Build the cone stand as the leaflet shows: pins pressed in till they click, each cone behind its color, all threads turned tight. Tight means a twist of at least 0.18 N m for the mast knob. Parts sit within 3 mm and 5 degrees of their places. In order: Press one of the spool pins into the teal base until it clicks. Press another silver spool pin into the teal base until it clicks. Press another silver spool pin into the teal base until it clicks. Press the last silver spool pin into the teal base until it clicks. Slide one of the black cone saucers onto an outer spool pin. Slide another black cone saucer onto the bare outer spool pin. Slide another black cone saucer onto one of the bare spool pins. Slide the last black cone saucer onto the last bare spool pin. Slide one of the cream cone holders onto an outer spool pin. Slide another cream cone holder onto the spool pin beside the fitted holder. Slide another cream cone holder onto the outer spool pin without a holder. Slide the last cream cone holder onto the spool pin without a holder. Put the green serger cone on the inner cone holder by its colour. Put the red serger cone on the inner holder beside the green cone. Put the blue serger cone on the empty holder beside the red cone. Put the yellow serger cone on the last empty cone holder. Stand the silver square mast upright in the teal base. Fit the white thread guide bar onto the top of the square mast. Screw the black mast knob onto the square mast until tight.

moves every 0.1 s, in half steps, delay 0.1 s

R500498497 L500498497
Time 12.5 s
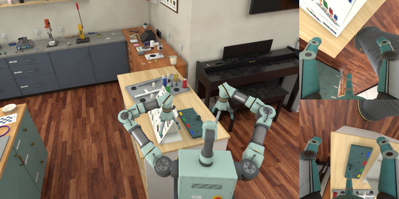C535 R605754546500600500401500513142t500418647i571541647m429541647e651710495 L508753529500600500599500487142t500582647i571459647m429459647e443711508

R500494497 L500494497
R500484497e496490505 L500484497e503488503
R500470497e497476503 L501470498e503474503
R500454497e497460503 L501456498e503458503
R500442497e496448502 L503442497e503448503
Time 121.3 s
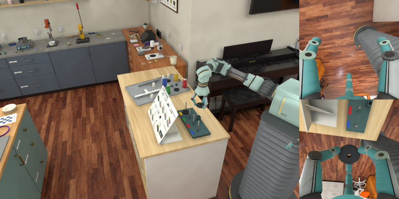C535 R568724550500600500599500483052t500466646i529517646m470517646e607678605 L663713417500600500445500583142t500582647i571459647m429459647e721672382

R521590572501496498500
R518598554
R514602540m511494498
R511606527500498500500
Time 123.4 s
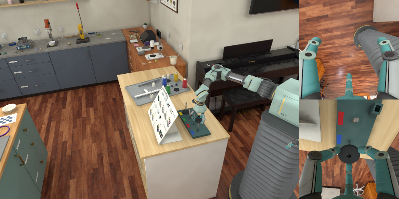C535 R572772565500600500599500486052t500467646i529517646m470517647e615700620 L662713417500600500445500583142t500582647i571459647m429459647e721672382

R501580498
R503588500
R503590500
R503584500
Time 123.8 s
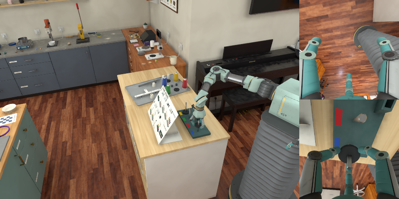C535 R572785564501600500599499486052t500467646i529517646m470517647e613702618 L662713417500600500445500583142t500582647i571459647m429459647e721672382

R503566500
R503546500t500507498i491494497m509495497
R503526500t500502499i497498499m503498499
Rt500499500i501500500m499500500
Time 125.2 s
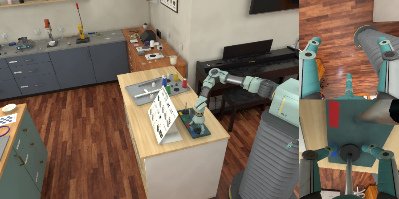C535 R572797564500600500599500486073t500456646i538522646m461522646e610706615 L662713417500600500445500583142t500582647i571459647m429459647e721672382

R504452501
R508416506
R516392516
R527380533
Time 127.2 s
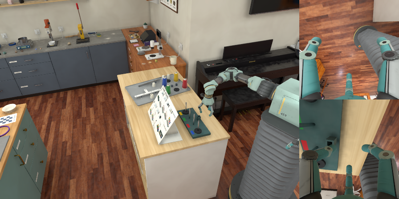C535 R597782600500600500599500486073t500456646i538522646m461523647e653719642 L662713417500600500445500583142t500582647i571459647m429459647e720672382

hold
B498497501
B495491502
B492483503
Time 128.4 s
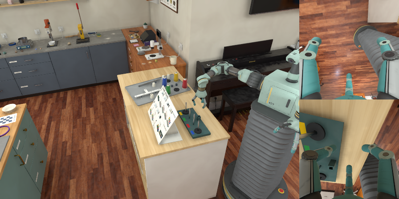C535 R588782629500600500600500490073t500456646i538522646m461523647e644719671 L662713450500600500441500581142t500582647i571459647m429459647e721672414

B471440512
B470437512
B469436512
R502498501 B468435513
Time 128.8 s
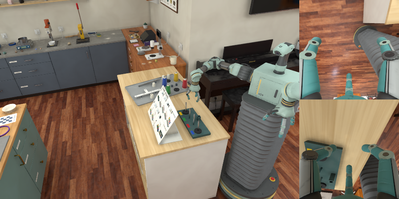C535 R580782654500600500600500494073t500456646i538522646m461523647e634719697 L660713478500600500438500579142t500582647i571459647m429459647e721672443

B469436513
B470436512
B470438512
B471440512
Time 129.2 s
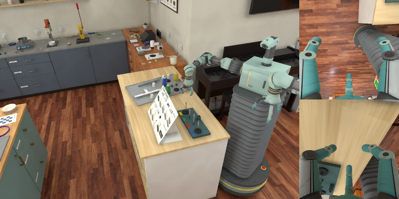C535 R570782680500600500600500498073t500456646i538522646m461523647e622719725 L657713507500600500435500576142t500582647i571459647m429459647e719672474

B473444511
B474447510
B476451510
B479456509
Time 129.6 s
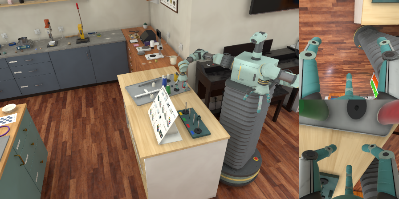C535 R560782704500600500600500501073t500456646i538522646m461523647e609719754 L653713534500600500432500574142t500582647i571459647m429459647e716672507

B481462507
B484467506
B487473505
B490480504
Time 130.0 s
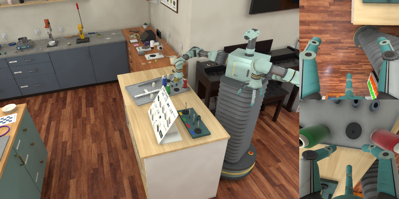C535 R554782716500600500600500503073t500456646i538522646m461523647e603719765 L650713547500600500431500572142t500582647i571459647m429459647e714672520

B493487503
B497493502
hold
hold
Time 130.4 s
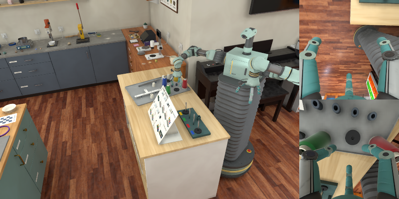C535 R552782720500600500600500504073t500456646i538522646m461523647e600719771 L650713552500600500431500572142t500582647i571459647m429459647e714672527

hold
hold
hold
hold
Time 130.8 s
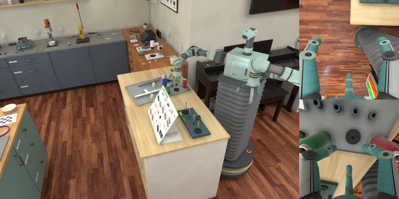C535 R552782719500600500600500504073t500456646i538522646m461523647e600719771 L650713552500600500431500572142t500582647i571459647m429459647e713672527

hold
hold
R503498503
R502502517
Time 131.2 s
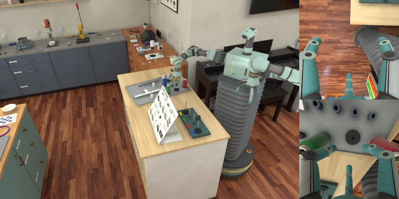C535 R552782720500600500600500504073t500456646i538522646m461523647e600719771 L650713552500600500431500572142t500582647i571459647m429459647e713672527

R502512533
R501530540
R502546538
R504554527e512518502
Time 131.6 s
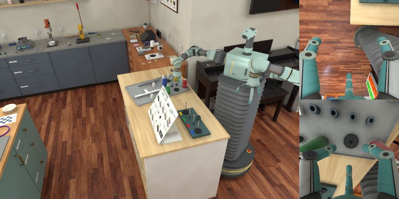C535 R552785724500600500600500504073t500456646i538522646m461523647e603720772 L650713552500600500431500572142t500582647i571459647m429459647e713672527

R503550513e506518499 L503498500
R502534504e500514497
Re500512497
hold
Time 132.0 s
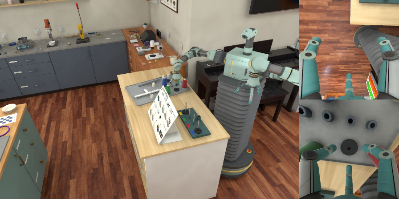C535 R552793727500600500600500504073t500456646i538522646m461523647e604722772 L650713552500600500431500572142t500582647i571459647m429459647e713672527

hold
hold
hold
R503516500
R502536501500500503500t500504500i497498500m504498500e493500496
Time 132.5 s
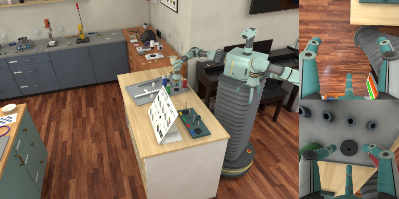C535 R552793727500600500600500504073t500456646i538522646m461523647e604723772 L650713552500600500431500572142t500582647i571459647m429459647e713671527

R502550501t500505500i496497500e488496495
R503550503m504497500e484490494
R504536501t500504500i496498500m504497500e485488496
Rt500504500i496498500m504497500
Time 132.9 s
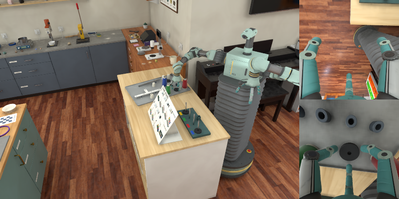C535 R552800727499600500600501504065t500460646i535520646m465521647e603723772 L650713552500600500431500572142t500582647i571459647m429459647e713672527

Rt500504500i496498500m504498500
Rt500504500i496498500m504498500
Rt500504500i496498500m504498500
R502502501500500500500t500504500i496498500m504498500
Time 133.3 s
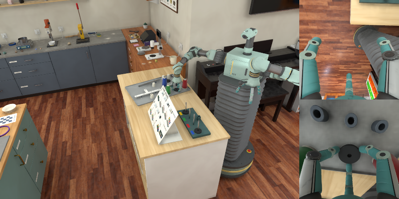C535 R552802727499600500600501504057t500465646i532518646m468518646e602722772 L650713552500600500431500572142t500582647i571459647m429459647e713671527

Rt500499500i500500501m504498500
Rt500502499i496498499
R502498501t500506498i491495498m508495498
R502480501t500511497i487492496m512493496
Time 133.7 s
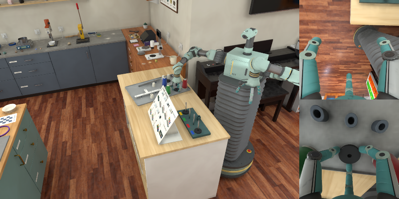C535 R552802727500600500600500504055t500466646i531518647m469518647e602721771 L650713552500600500431500572142t500582647i571459647m429459647e713672527

R503454500m513492496
R506422487m512493496
R507402469e492476501
R511404439500498500500e470478489
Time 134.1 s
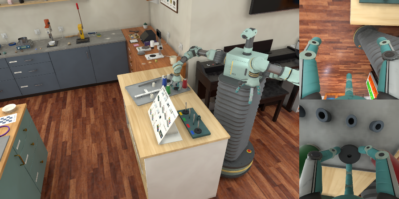C535 R552795726499600500600501504052t500467646i530517646m470517646e603719772 L649713552500600500431500572142t500582647i571459647m429459647e713672527

R513418412e448482475
R516438386500496500500
R516454371500496500500
R518462362500496500500
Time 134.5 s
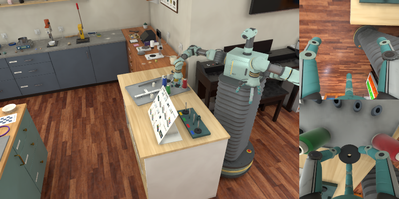C535 R553784714499600500600501505052t500467646i530517646m470517646e597716770 L650713552500600500431500572142t500582647i571459647m429459647e713672527

R520466359500496500500
R523466356500496500500
R523468356500496500500
R521468354498496499500
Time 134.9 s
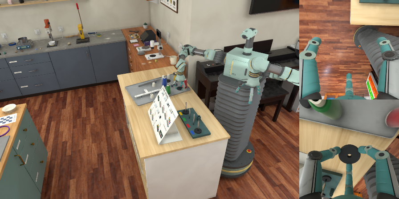C535 R555779692499600500600501507052t500467646i530517646m470517646e579709758 L649713552500600500431500572142t500582647i571459647m429459647e713672527

R520468356498496499500
R520468356498496499500
R520468356498496499500
R521468354498496499500
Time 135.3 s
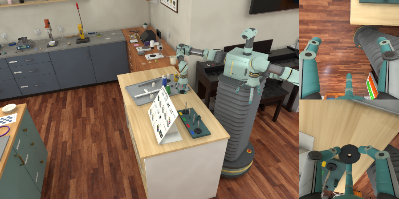C535 R558774669499600501600501509052t500467646i530517646m470517646e563698737 L650713552500600500431500572142t500582647i571459647m429459647e713671527

R521468354499496502500
R521468354499496502500
R521468354499496502500
R521468354498496499500
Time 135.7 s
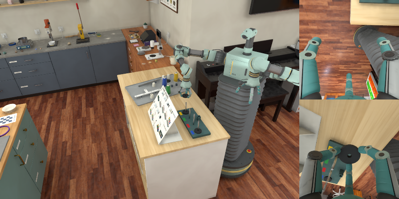C535 R561769646499600501599501511052t500467646i530517646m470517646e554692713 L650713552500600500431500572142t500582647i571459647m429459647e713671528

R520468356498496499500
R520468356498494499500
R520468356
R520468356499496502500
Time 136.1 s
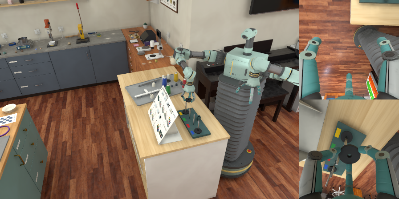C535 R563765622500600501599500514052t500467646i530517646m470517646e552689690 L650713552500600500431500572142t500582647i571459647m429459647e713671527

R520470359499496502500
R520474366e537486364
R518480377497496500500
R514500405
